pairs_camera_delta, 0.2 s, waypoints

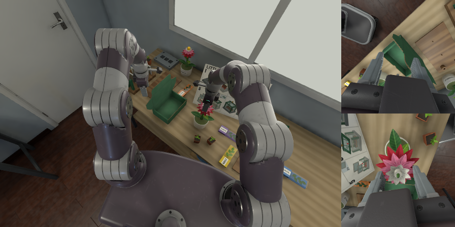R 204 -50 873, -1 50 87, -37 81 -46, 60. L -141 -135 858, 0 51 86, 2 -86 51, 60. Base. Camera 1794, 0 -50 -87

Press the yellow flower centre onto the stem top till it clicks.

R: position x=+0 y=+0 z=-1 rotation rx=+0.1 ry=+0.0 rz=+0.0 | L: position x=+0 y=+0 z=+0 rotation rx=+0.0 ry=-0.1 rz=+0.0 | base forward=+0 left=+0 turn_left=+0.0
